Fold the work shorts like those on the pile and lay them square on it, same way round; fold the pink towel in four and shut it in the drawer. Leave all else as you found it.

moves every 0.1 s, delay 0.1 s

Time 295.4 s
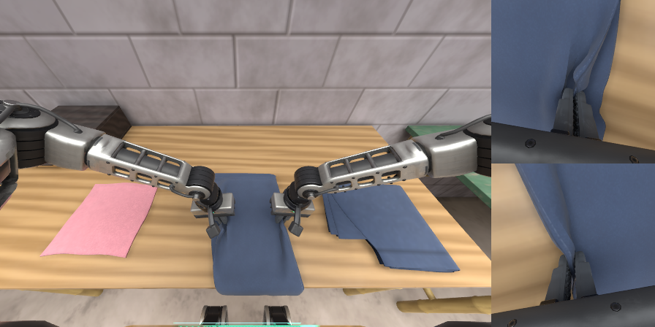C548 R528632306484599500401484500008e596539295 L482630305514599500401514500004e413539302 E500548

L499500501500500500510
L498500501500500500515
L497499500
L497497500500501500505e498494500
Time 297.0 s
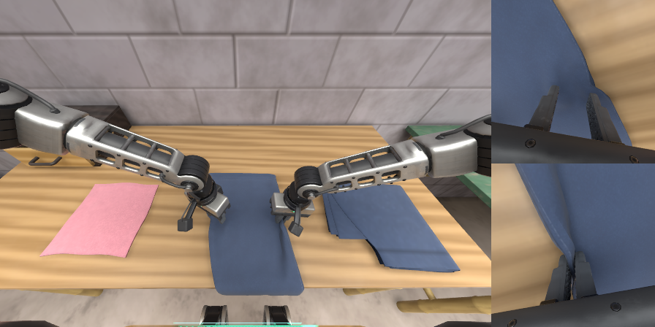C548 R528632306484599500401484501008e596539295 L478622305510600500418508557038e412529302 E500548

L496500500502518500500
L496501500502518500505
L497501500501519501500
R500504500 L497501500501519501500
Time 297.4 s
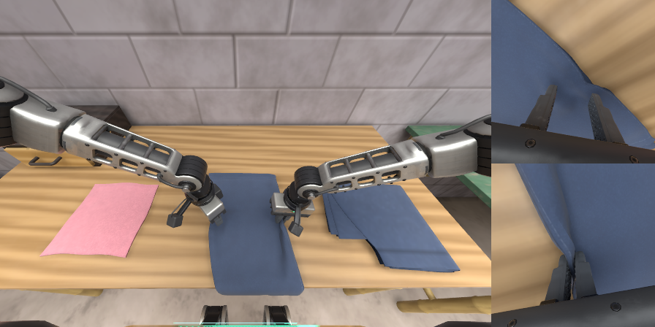C548 R528632306484599500401484500008e596539295 L476622305509600500437506577043e411528301 E500548

L496501500502518500500e494505497
L496501500502518500504e491509496
L496501500501519501500
L496501500501519501503
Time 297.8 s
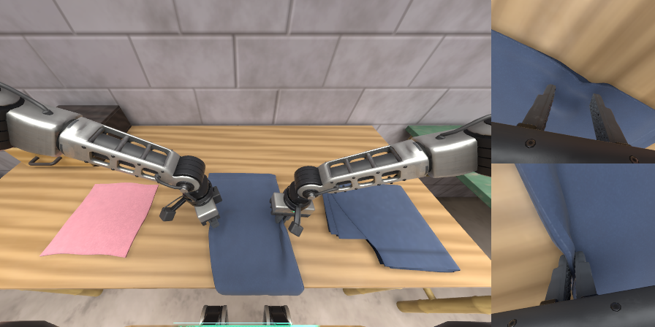C548 R528632306484599500401484500008e596539295 L475623305508600500461504592047e410529301 E500548

L496501500502519500500
L495502500502518500500
L495502500502518501500e496502499
L496501500501517501500e493508496
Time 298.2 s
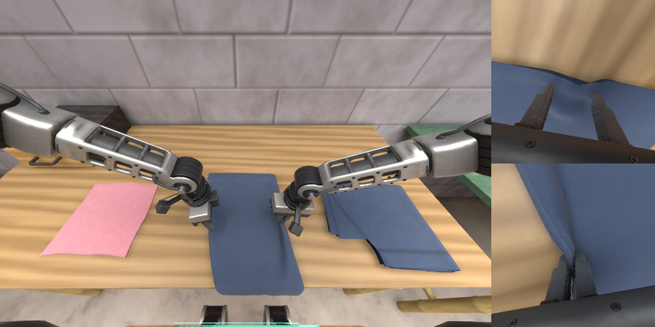C548 R528632306484599500401484501008e596539295 L473623305507600500487501599050e409528300 E500548

L498501500500511500500e495507497
L499501501500504500503
hold
hold
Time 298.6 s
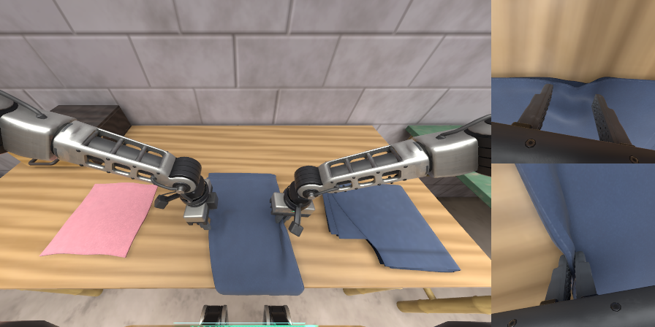C548 R528632306484599500401484500008e596539295 L472623305507600500501500600053e407530299 E500548

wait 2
L493503498500497501495
L487505496500495502491
L484507496500494503500
L486507497500494503497e492505495
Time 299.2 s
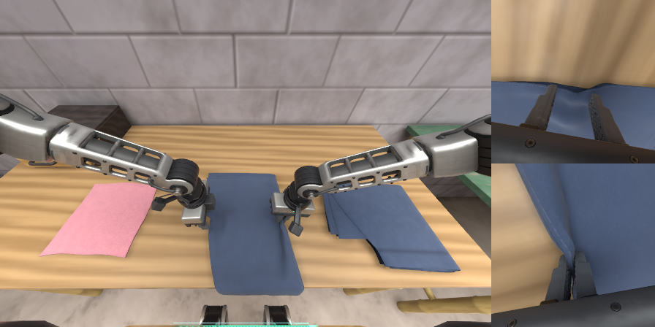C548 R528632306484599500401484500008e596539295 L469624304505600500497500600044e405531298 E500548

L488507498500493503500e495507496
L491507498499494503500e498507498
L493509499499496502500
L496510499500497501500
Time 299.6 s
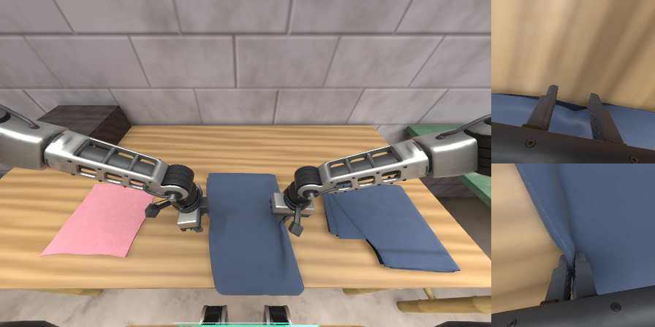C548 R528632306484599500401484501008e596539295 L464627303501600500488500599041e403533297 E500548

L497510500
L498510500500499500500
L498508500500499500500
L499506500500498500500e497508497
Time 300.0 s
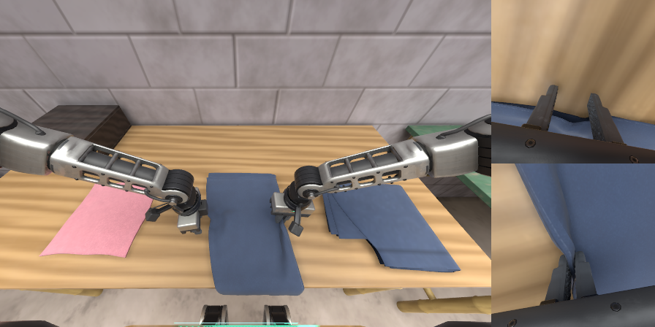C548 R528632306484599500401484500008e596539295 L462631302500600500485500599041e403536296 E500548

L501503501e497508497
L502501501e499507498
L504500501e500506499
L504500500e502502501
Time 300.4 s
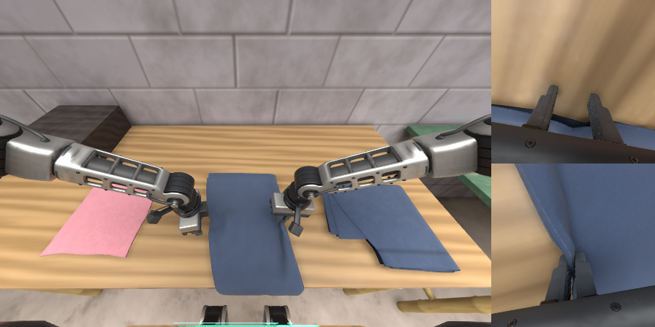C548 R528632306484599500401484501008e596539295 L463633302500600500483500599041e402539296 E500548

L505501500e503502502
L505500501e505501503
L505500501
L506500501
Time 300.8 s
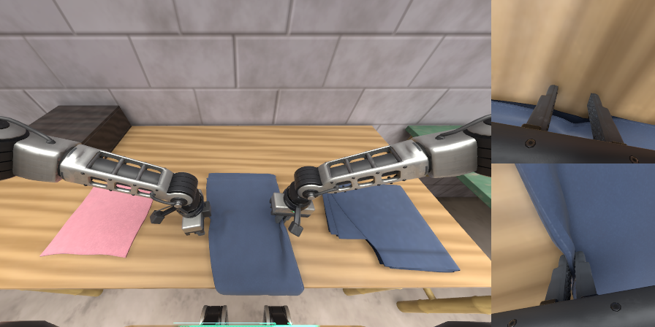C548 R528632306484599500401484500008e596539295 L465633302500600500483500599041e404540296 E500548

L506500501
L506500501
L506500501
L507501501
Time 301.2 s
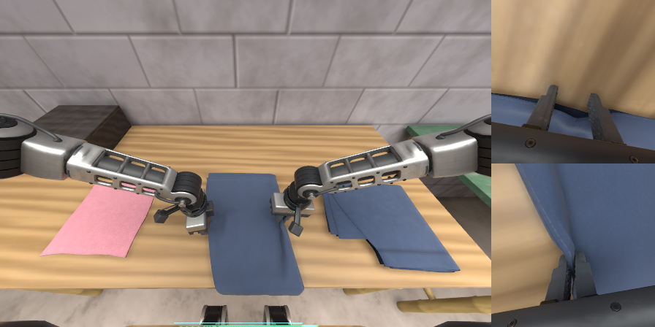C548 R528632306484599500401484500008e596539295 L467633303500600500483500599041e406540297 E500548

L507500502
L507500502
L508500502
L508500501
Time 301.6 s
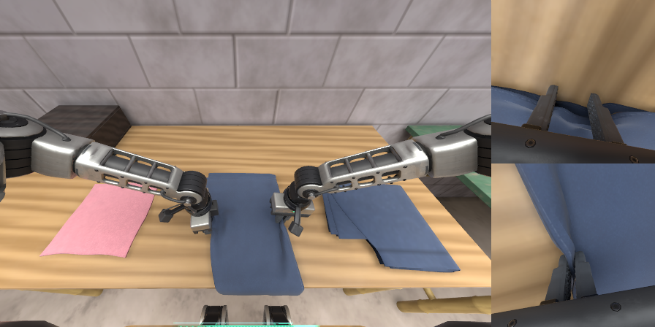C548 R528632306484599500401484501008e596539295 L470633303500600500483500599041e408541299 E500548

L505500501
hold
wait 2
L501500500
L502499500
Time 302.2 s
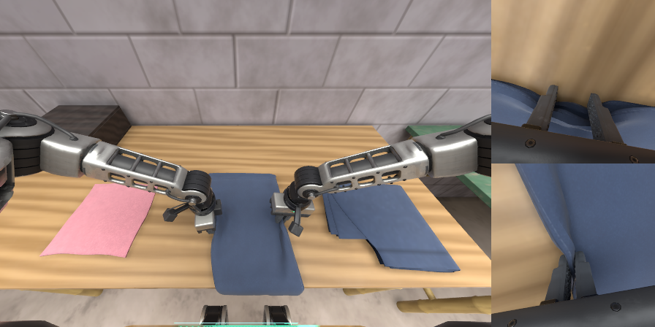C548 R528632306484599500401484501008e596539295 L472633303500600500483500599041e410541300 E500548

L503499501
L503499501
hold
L501500500
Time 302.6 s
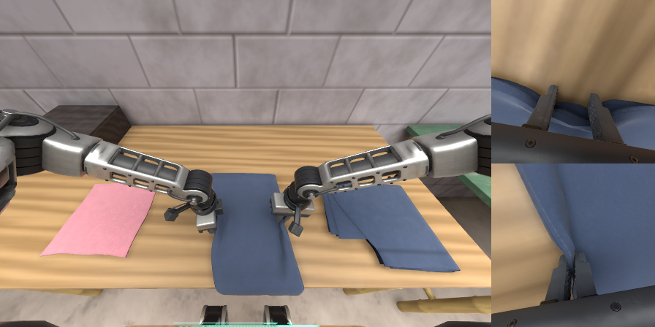C548 R528632306484599500401484501008e596539295 L473632304500600500483500599041e411541300 E500548

hold
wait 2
L493500500
L486500500
L484499500
